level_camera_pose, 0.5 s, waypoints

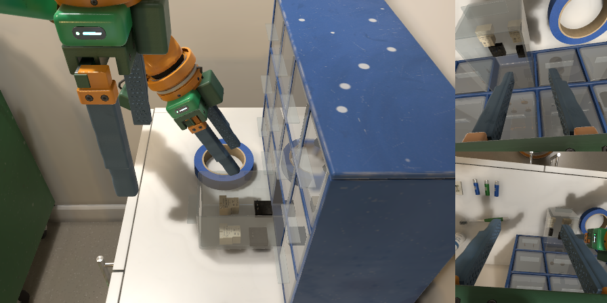R -81 232 246, 0 100 0, -2 0 100, 80. L 12 397 404, 49 87 -3, 4 1 100, 46. Camera 526, 1 70 72, 100 -2 0
R480558312500600500498500600080 L503599351549587497504501600046

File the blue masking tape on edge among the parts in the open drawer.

L496603362571567481525500597046
